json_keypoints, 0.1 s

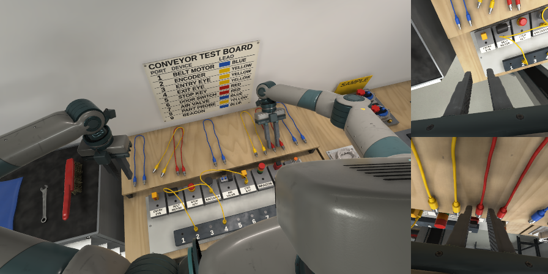R 536 -254 954, -64 -1 -77, 1 -100 0, 30. L 428 361 1209, -16 3 -99, -17 -99 0, 30. Base. Camera 78 122 1861, 54 -7 -84, -23 -97 -6
{"right": {"points": [613.3, -253.0, 1046.1, 536.1, -228.9, 954.1, 536.3, -278.5, 954.2]}, "left": {"points": [446.8, 357.5, 1327.7, 423.5, 336.5, 1209.3, 431.9, 385.4, 1209.3]}, "base": [0.0, 0.0, 0.000]}

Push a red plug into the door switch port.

{"right": {"points": [613.1, -252.3, 1045.3, 536.0, -243.0, 953.3, 536.1, -263.0, 953.4]}, "left": {"points": [446.8, 357.4, 1327.7, 423.4, 336.4, 1209.3, 431.8, 385.3, 1209.4]}}
